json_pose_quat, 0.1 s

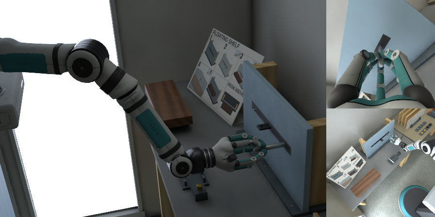R 862 -207 170, 100 1 0, 0 44 -90, 13, tips 0 -14 147, 15 -5 147, 9 13 147, -9 12 147, -14 -5 147. Base. Camera 401 -1421 1002, 13 88 -46, 98 -19 -9
{"arm": {"position": [0.862, -0.207, 0.170], "rotation": [0.602, -0.376, 0.599, -0.370], "gripper": 0.013, "thumb": [0.000, -0.014, 0.147], "index": [0.015, -0.005, 0.147], "middle": [0.009, 0.013, 0.147], "ring": [-0.009, 0.012, 0.147], "little": [-0.014, -0.005, 0.147]}, "base": [0.000, 0.000, 0.000]}

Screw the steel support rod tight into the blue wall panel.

{"arm": {"position": [0.862, -0.206, 0.169], "rotation": [0.644, -0.297, 0.642, -0.291], "gripper": 0.000, "thumb": [0.000, -0.008, 0.143], "index": [0.006, -0.002, 0.141], "middle": [0.003, 0.004, 0.141], "ring": [-0.003, 0.005, 0.141], "little": [-0.004, -0.002, 0.141]}}
